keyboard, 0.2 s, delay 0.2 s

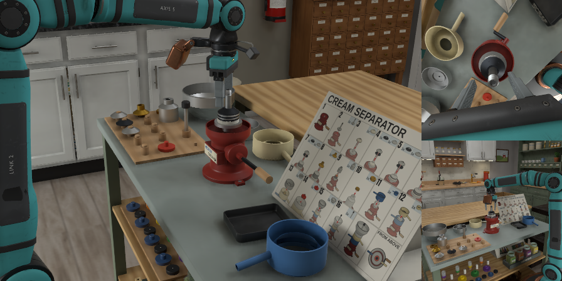R 35 429 1345, 0 100 0, -31 0 -95, 70. Base. Camera 646, 0 38 93, 100 0 0

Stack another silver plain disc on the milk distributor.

> a37 f10 w31
